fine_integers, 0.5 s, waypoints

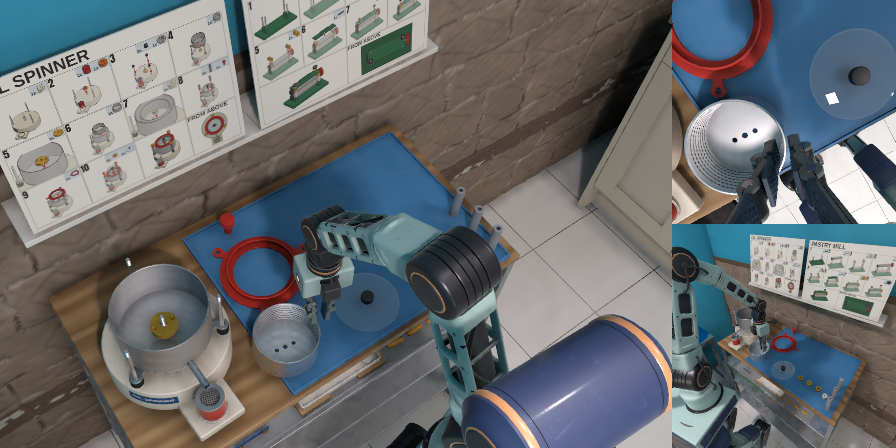R 406 -66 123, 0 0 -100, -52 -86 0, 13. Base. Camera -3 525 1445, 32 -48 -82, -78 -62 6
40626,-6612,12348,-30244,8414,62,1323,0,0,0

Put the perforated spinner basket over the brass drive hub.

40633,-6679,7160,-29829,8359,66,1323,-7,-3,0
